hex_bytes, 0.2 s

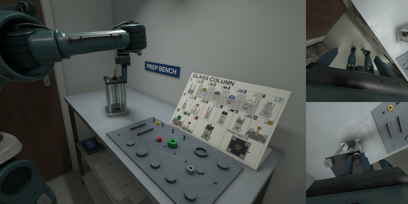R -154 192 869, 0 100 0, 37 0 -93, 24. L -614 73 873, 0 100 0, 97 0 -25, 110. Base. Camera 412, 1 36 93, 100 -3 0

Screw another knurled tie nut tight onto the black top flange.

8018018008087ECD4CFFE800800800800800800000800800800
